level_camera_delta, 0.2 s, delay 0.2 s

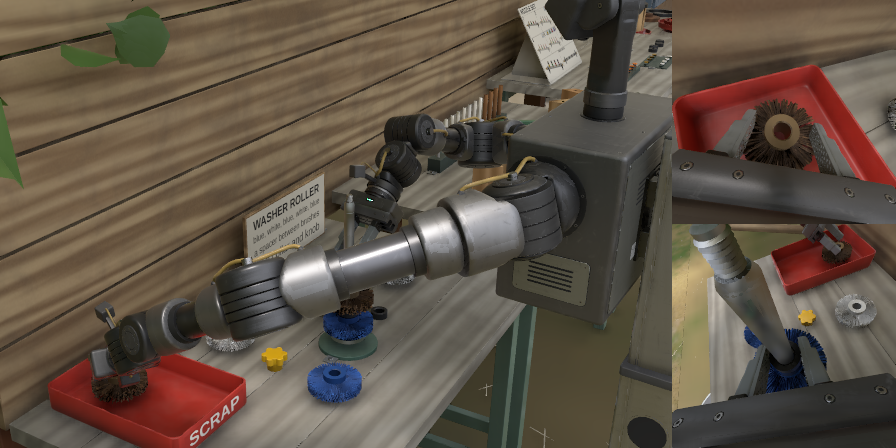R 26 707 1461, -48 64 -60, -78 0 63, 35. L -391 857 1290, -33 64 69, 90 0 44, 66. Camera 914, 0 41 91, 100 0 0

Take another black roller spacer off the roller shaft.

R500417500500500500466 L552427490500513500500
